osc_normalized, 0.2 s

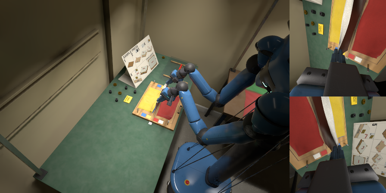R 536 -246 141, 53 0 -85, 85 1 53, 3. L 536 -46 140, 53 0 -85, -85 0 -53, 3. Base. Camera 398 742 1069, 20 -63 -75, -91 -40 9

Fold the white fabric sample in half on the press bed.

[-0.005, 0.000, -0.046, 0.000, 0.000, 0.000, 0.87, -0.005, -0.001, -0.040, 0.000, -0.012, 0.014, 1.00, 0.000, 0.000, 0.000]
